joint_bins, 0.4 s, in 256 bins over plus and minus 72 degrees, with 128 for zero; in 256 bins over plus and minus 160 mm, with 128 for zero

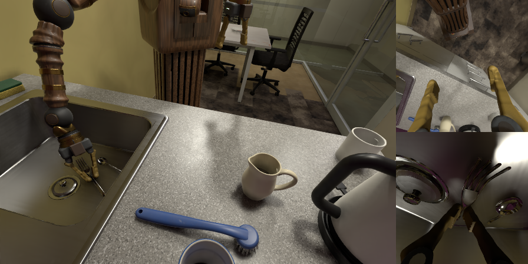R joints 66 58 41 56 -131 20 55, 452 -556 757, 55 13 -83, -22 97 0, 6. L joints 114 13 73 102 110 75 -97, 404 2 1119, 0 0 -100, 0 100 0, 100. Torso joints 514. Camera 952 -508 1309, -62 46 -64, 53 84 8

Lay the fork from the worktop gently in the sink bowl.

128 127 128 127 128 129 129 73 128 127 128 127 128 128 128 255 128
